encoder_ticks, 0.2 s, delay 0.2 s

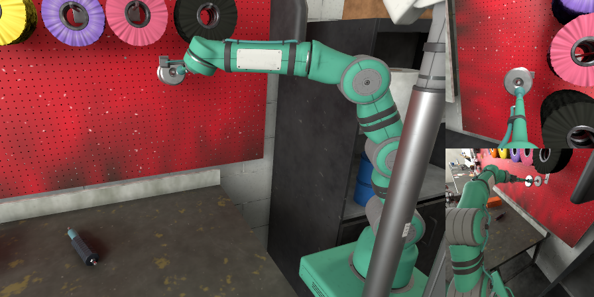R joints -58 12 6 71 -93 69 140, 632 446 583, 98 0 -22, 21 21 95, 0. Torso joints 587. Camera -399 651 703, 88 -31 -38, -33 -94 0
1388,2186,2118,2852,986,2835,3641,0,587

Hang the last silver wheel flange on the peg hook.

1416,2197,2143,2854,919,2787,3725,0,587
